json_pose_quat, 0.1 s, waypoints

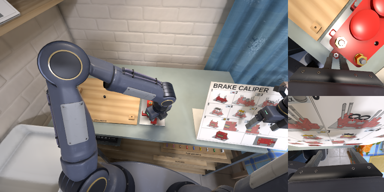R 383 -420 967, 0 1 -100, 12 -99 -1, 92. L 381 27 891, 12 12 -99, 68 -73 -1, 20. Base. Head 12 50. Camera 47 14 1462, 62 13 -77, 20 -98 0
{"right": {"position": [0.383, -0.420, 0.967], "rotation": [0.003, -0.998, -0.062, 0.000], "gripper": 0.092}, "left": {"position": [0.381, 0.027, 0.891], "rotation": [0.034, -0.928, -0.363, -0.076], "gripper": 0.020}, "base": [0.000, 0.000, 0.000], "head": [0.203, 0.878]}

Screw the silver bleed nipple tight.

{"right": {"position": [0.382, -0.420, 0.967], "rotation": [-0.001, -0.998, -0.062, -0.003]}, "left": {"position": [0.383, 0.027, 0.890], "rotation": [0.045, -0.863, -0.498, -0.070]}, "base": [0.001, 0.000, 0.001], "head": [0.207, 0.876]}
